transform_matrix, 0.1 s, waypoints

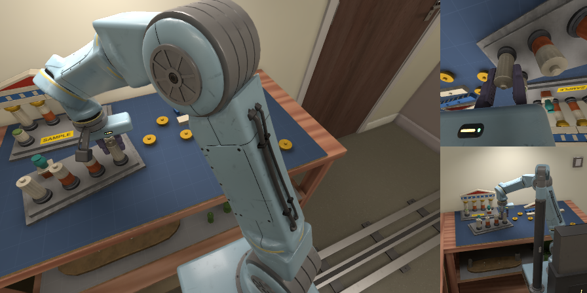R 453 283 89, 0 0 -100, 0 100 0, 27. Base. Camera 12 154 505, 61 -25 -75, -39 -92 0
matrix: -1.000 0.005 0.000 0.453 0.005 1.000 -0.001 0.283 0.000 -0.001 -1.000 0.089; gripper: 0.027
base: 0.000 0.000 0.000

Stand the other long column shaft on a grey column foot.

matrix: -1.000 -0.001 -0.001 0.453 -0.001 1.000 0.001 0.283 0.001 0.001 -1.000 0.091; gripper: 0.015
